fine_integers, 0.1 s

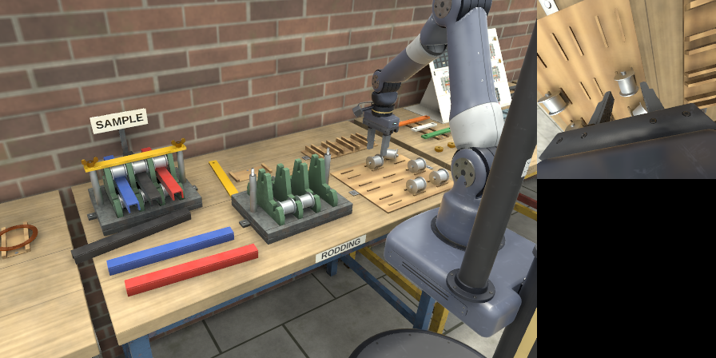R 475 -97 69, 0 0 -100, 100 1 0, 50. Base. Camera -373 806 633, 75 -44 -50, -51 -86 0
47458,-9686,6872,22135,22266,-49,5005,0,0,0

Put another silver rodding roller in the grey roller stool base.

47450,-9703,6354,22137,22265,-44,5005,-4,19,2
